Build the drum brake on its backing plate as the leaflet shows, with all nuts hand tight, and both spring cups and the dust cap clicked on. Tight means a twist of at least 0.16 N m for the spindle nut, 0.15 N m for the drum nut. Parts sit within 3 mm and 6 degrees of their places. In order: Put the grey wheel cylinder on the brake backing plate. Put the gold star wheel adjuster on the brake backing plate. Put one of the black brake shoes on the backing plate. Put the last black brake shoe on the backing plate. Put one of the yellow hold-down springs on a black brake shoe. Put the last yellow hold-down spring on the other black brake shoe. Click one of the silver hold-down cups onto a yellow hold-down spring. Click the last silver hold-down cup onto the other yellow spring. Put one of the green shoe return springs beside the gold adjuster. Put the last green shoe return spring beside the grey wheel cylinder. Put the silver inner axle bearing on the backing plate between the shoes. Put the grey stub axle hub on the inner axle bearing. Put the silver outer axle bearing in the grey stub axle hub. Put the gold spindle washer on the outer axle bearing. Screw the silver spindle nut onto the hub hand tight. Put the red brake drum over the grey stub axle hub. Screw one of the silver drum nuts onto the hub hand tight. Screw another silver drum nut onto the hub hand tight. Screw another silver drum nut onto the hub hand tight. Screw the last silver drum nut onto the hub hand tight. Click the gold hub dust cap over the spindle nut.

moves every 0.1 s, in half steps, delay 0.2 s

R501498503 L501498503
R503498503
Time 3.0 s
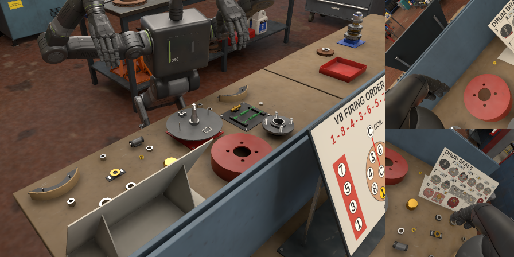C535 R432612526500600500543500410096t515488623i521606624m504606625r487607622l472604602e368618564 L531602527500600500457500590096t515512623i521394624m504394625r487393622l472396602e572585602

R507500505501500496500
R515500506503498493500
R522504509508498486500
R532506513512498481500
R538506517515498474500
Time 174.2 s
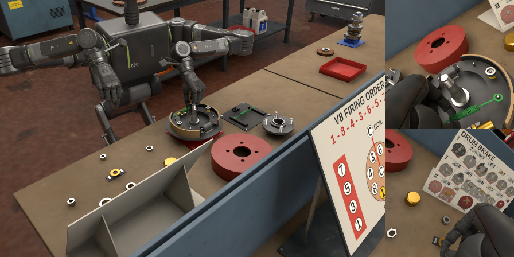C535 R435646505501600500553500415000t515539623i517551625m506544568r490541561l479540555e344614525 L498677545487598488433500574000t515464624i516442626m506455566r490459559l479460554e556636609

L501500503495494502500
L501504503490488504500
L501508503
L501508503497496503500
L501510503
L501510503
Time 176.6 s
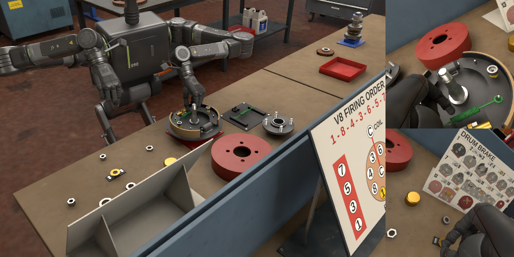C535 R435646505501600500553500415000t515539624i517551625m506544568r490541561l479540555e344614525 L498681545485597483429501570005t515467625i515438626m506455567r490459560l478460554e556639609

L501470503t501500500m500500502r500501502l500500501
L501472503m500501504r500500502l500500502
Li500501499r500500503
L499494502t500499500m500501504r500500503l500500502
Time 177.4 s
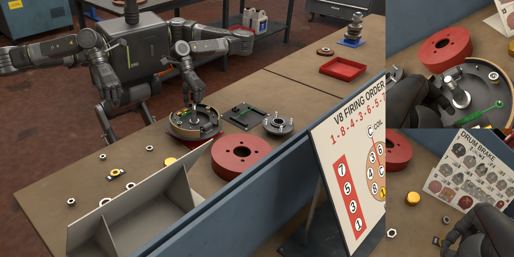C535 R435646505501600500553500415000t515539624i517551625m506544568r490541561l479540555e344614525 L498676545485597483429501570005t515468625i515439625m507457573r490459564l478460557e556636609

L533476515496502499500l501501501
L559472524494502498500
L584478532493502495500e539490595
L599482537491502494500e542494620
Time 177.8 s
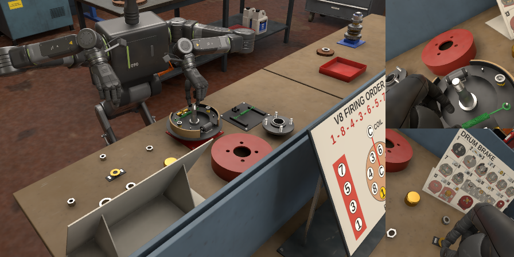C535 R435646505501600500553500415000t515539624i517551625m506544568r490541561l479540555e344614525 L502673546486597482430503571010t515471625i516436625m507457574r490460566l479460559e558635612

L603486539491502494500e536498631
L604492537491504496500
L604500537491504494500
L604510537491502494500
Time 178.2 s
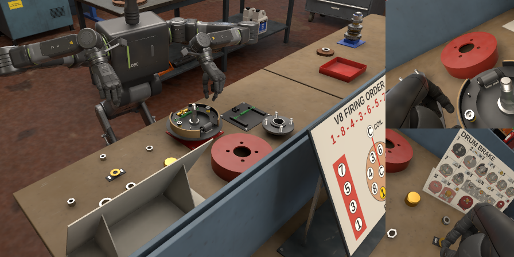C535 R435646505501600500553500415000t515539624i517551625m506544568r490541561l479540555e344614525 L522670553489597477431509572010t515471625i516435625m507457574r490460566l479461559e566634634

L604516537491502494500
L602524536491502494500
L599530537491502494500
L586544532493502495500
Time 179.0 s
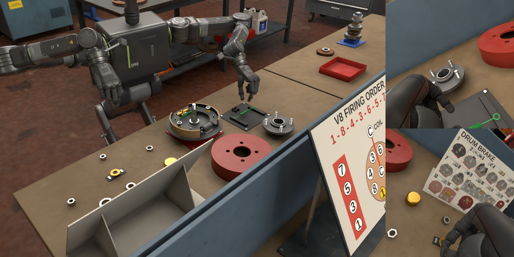C535 R435646505501600500553500415000t515539624i517551625m506544568r490541561l479540555e344614525 L559682566494594467434521573010t515471625i516435625m507457574r490460566l479461559e563638676

hold
hold
hold
hold
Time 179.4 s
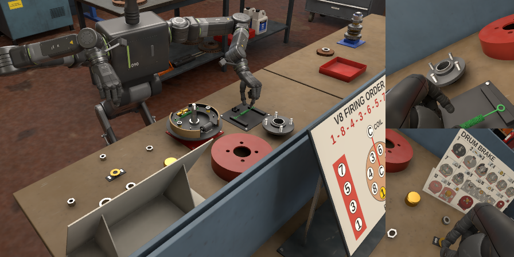C535 R435646505501600500553500415000t515539624i517551625m506544568r490541561l479540555e344614525 L560688566494594467434521573010t515471625i516435625m507457574r490460566l479461559e562639677

hold
L499498497
L497498497
Rt500503499
hold
Ri500498499
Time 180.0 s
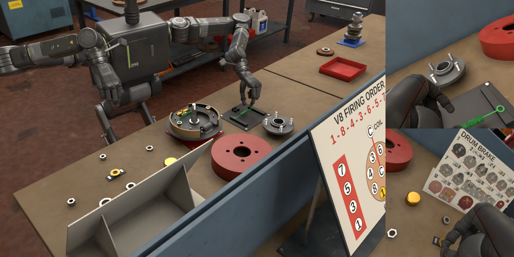C535 R435646505501600500553500415000t515539624i517551625m506544568r490541561l479540555e344614525 L560688565494594467434521573010t515471625i516435625m507457574r490460566l479461559e562639677

hold
L500500500
L500514500501500498500
L499530502
L499540502
L501538503
L502524501
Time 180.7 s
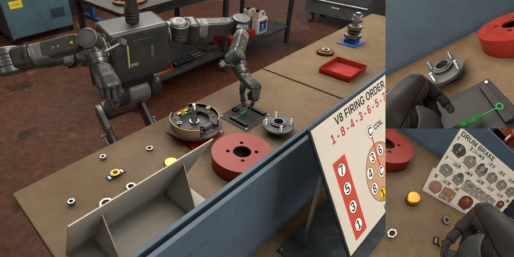C535 R435646505501600500553500415000t514539623i517551625m506544568r490541561l479540555e344614525 L560690565495594467435521573010t515471625i516435625m507457574r490460566l479461559e562640676

Ri501497499
hold
hold
hold
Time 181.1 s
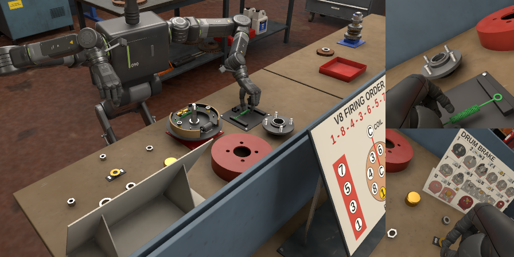C535 R435646505501600500553500415000t514539623i518551625m506544568r490541561l479540555e344614525 L560696566495594467435521573010t515471624i516435625m507457574r490460566l479461559e562642676

Lt500497500i500501500
Lt500494500i500504500
hold
Lt500495500i500504500
Lt499496500i500505500
Lt500496500
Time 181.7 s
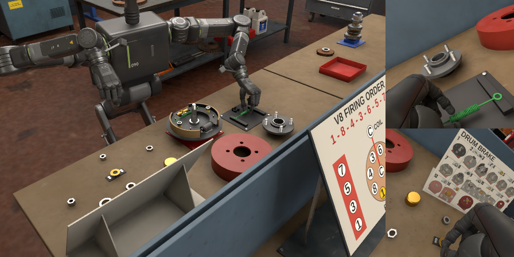C535 R435646505500600500553500415000t514539623i518551625m506544568r490541561l479540555e344614525 L560696566495594467435521573003t515466624i516439625m507457574r490460566l479461559e563642676

Lt500499499i500501499
Lt501495498i501505498m500500498r500499498l500500499
Lt501494498m500500497r500500497l500500497
Lm500500497
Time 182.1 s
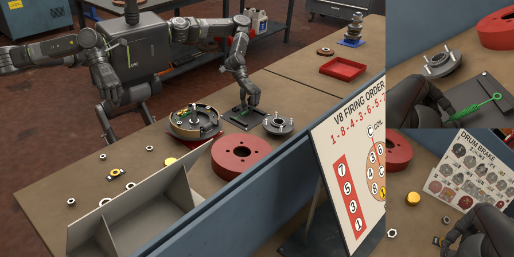C535 R435646505501600500553500415000t514539623i518551625m506544568r490541561l479540555e344614525 L560696566495594467435521573000t515464625i516441625m507457574r490460566l479461559e562642676

Lm500500497r500500497l500500498
Ri500496499 Lm500500497r500500497l500500498
Lm500500497l500499498
Lm500500497r499499498l500499498
Rt501503499 L499494502
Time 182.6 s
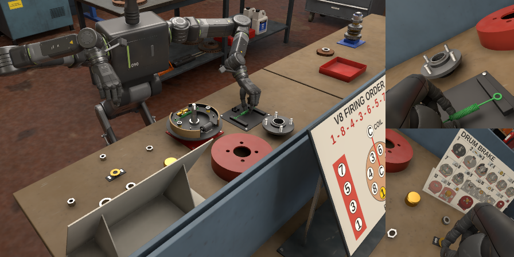C535 R435646505501600500553500415000t514539623i518551625m506544568r490541561l479540555e344614525 L560696566495594467435521573000t515463624i516441625m507456570r491460562l479461556e562642676

L499482502e500490500
L498466499m500500499r500499499e501484503
Ri500497499 L498448499
L490432494
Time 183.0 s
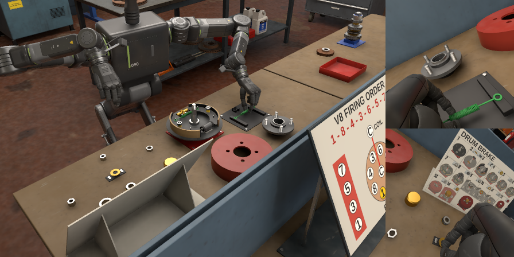C535 R435646505500600500553500415000t514539623i517550625m506544568r490541561l479540555e344614525 L560695566494594467435521573000t515463624i516441625m507456567r490459560l478459554e562641676

L475416481
L454416464
L436430449
L423448439
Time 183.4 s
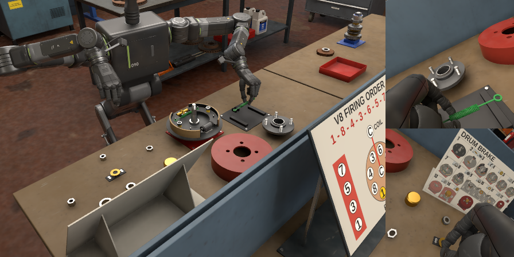C535 R435646505500600500553500415000t514539623i517551625m506544568r490541561l479540555e344614525 L558682564495594467434521572000t515463624i516441625m507456567r490459559l478459554e563638675

L418460435e515492387
L416470434e507490380
L415480432e498492374
L413490433e488498373
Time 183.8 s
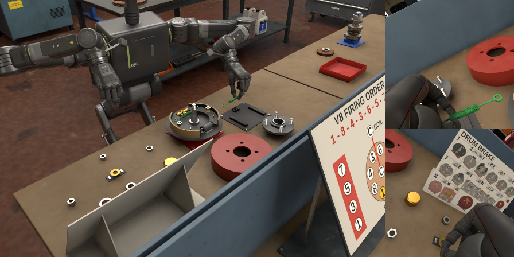C535 R435646505500600500553500415000t514539623i517551625m506544568r490541561l479540555e344614525 L544671553494594467435521573000t515463624i516441625m507456567r490459559l478460554e567637658

L413500433500500500500e480502373
L415512434e471508379
L419524438e465512389
L434530450
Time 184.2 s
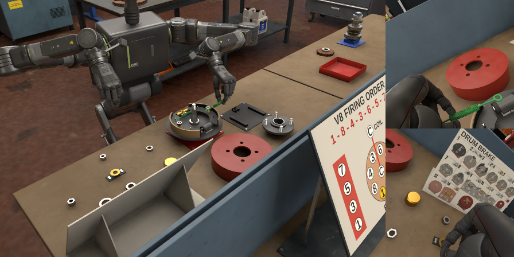C535 R435646505500600500553500415000t514539623i517551625m506544568r490541561l479540555e344614525 L527669539495594467434521572000t515463624i516441625m507456567r490459559l478460554e565636633

L458536470
L481532488
L494518498
hold
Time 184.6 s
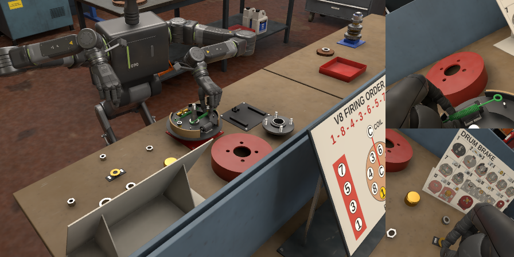C535 R435646505501600500553500415000t514539623i517551625m506544568r490541561l479540555e344614525 L514675528495595468434521573000t515463624i516441625m507456567r490459559l478460554e560640615

hold
hold
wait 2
L502498505
hold
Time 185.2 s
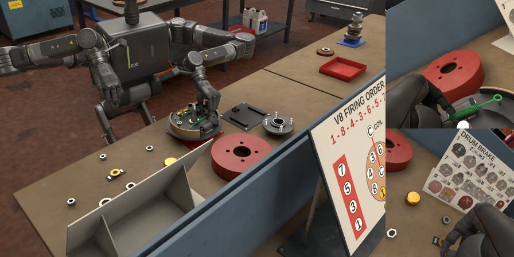C535 R435646505501600500553500415000t514539623i517551625m506544568r490541561l479540555e344614525 L513677527495594468434521572000t515463624i516441625m507456567r490459559l478460554e559641614

Ri501498499 L502498505
hold
hold
hold
Ri500497499 L501498503499498502500
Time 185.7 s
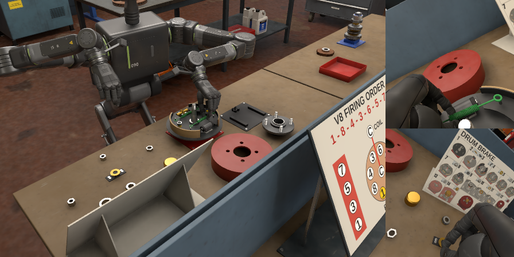C535 R435646505501600500553500415000t515539623i518551625m506544568r490541561l479540555e344614525 L513677528494594467434521573000t515463624i516441625m507456567r490459559l478460554e559641615

L501500503495498507500
L501504503494498509500
L501508503495500507500
L501508503
L501510503
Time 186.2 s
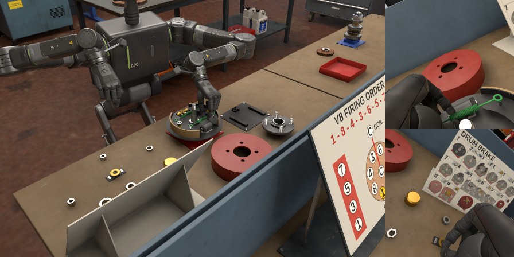C535 R435646505501600500553500415000t515539623i517551625m506544568r490541561l479540555e344614525 L513678528492593466433520571000t515463624i516441625m507456567r490459559l478460554e560643616

L499510502
L499510502
L501498503
L501494503
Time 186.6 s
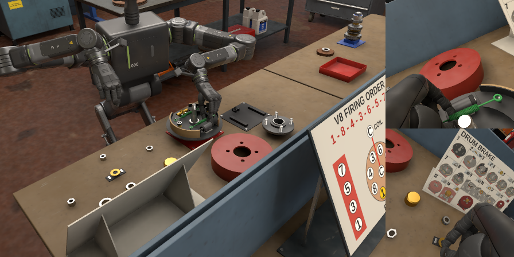C535 R435646505501600500553500415000t515539623i517551625m506544568r490541561l479540555e344614525 L513680528490593465433520571000t515463624i516441625m507456567r490459559l478460554e560644617

hold
hold
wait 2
L499492502
L499490502
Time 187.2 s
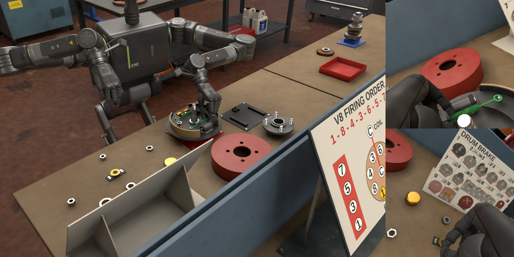C535 R435646505501600500553500415000t515539623i517551625m506544568r490541561l479540555e344614525 L513680528490593465433520571000t515463624i516441625m507456567r490459559l478460554e560644617

hold
L501496503
hold
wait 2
L499500502
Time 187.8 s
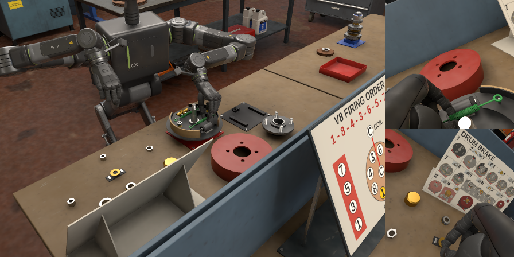C535 R435646505501600500553500415000t515539623i517551625m506544568r490541561l479540555e344614525 L513679528490593465433520571000t515463624i516441625m507456567r490459559l478460554e560644617

L499504502498500499500
L499508502
L501510503
L501506503
hold
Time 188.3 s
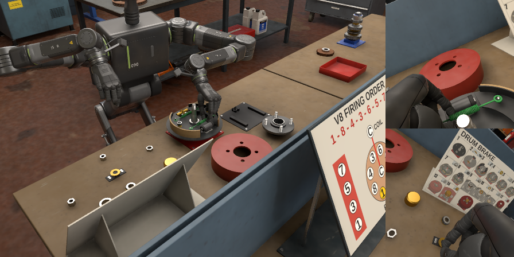C535 R435646505501600500553500415000t515539623i517551625m506544568r490541561l479540555e344614525 L513680528491593464433521571000t515463624i516441625m507456567r490459559l478460554e560645617

hold
Lt501496499i500503499
Lt500498500i500501500
Lt500501500i500499500
hold
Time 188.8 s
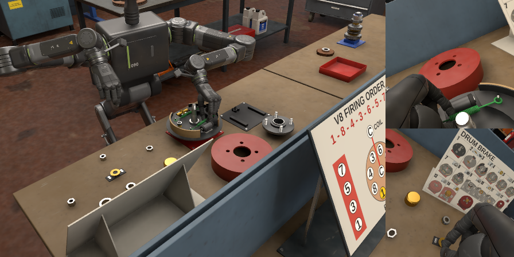C535 R435646505501600500553500415000t515539623i517551625m506544568r490541561l479540555e344614525 L513681528491593464433521571000t515464624i516442625m507456567r490459559l478460554e560645617

Lt500501500i500498500
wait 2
L501492503t500500499i499497500
L501484503i499496501
L499474502
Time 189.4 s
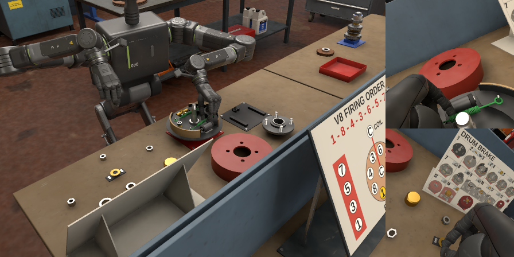C535 R435646505501600500553500415000t515539623i517551625m506544568r490541561l479540555e344614525 L513681528491593464433521571002t515466625i516442625m507456567r490459559l478460554e560645617

L499468502i500500501
L499474502t500501501m500500502r500500502l500500502
Li500501500m500499504r500502503
Lt500501500r500502503
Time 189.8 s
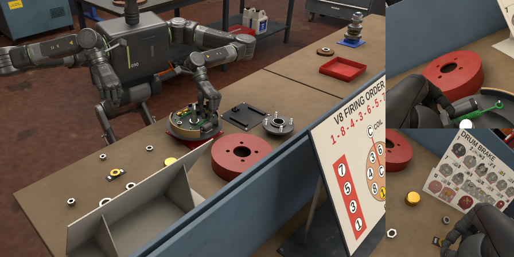C535 R435646505501600500553500415000t515539623i517551625m506544568r490541561l479540555e344614525 L513677528491593464433521571003t515466624i516438626m507456567r490459559l478460554e560644617

Lm499499503r500501503l500500502
Lm499500502
L499490502t500495500i501505500m500501504r500499503l501501503
L499470502502498501500t500496500m500501503
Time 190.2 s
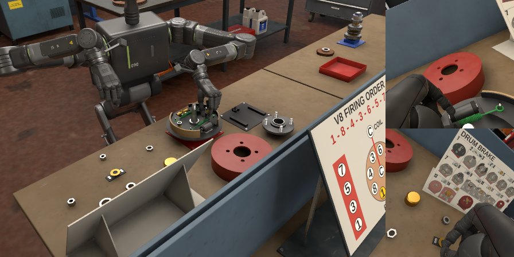C535 R435646505501600500553500415000t515539623i517551625m506544568r490541561l479540555e344614525 L513676528491593464433521571004t515467624i516439626m507455571r490460563l478460556e560643616

L498450495504492501500t500496500i501506500e494466478
L491440484509482504500t500496500i500506500e480456453
L487444473513474505500t500496500i500505499e466456435
L482456469517470507500t500496500i500504499
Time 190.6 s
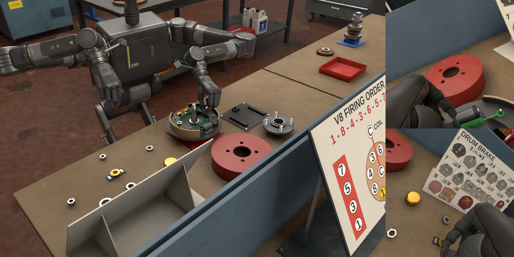C535 R435646505501600500553500415000t515539623i517551625m506544568r490541561l479540555e344614525 L513671527491593465431520570000t515463624i517444626m506456574r490460566l479461559e559640615

L482470469517468505500t500498500
L482476469517466505500t500495498i501506498m500500499r500500499e446468431
L485482468517466505500t500496498m500500497r500500497l500500498e444458437
L485488468516466502500e442448445
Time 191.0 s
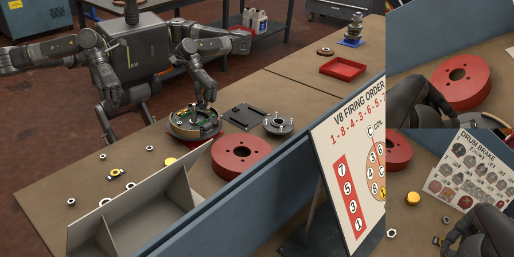C535 R435646505501600500553500415000t515539623i517551625m506544568r490541561l479540555e344614525 L510662521493596473418510557000t515460625i516447626m506456574r490460566l479461559e551632601

L485498468516466502500m500500497r500500497l500500497e439454448
L485504468515466500500i501505499m500500497r500499498e434460450
L485514468515466500500r500499498e429470450
L484518470515466500500l500499499e426476453
